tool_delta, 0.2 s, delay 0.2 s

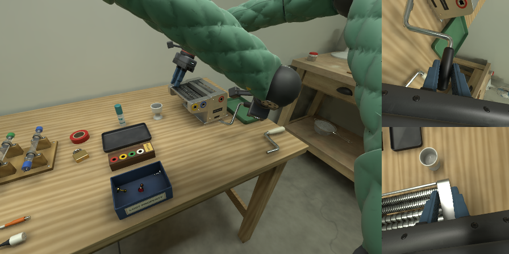R -69 309 739, -43 86 -26, -51 0 86, 24. L 213 295 512, 12 65 75, 36 -73 58, 22. Camera 439, 0 60 80, 100 0 0

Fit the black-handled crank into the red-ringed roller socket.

R500500500500500500476 L494507498482490512479
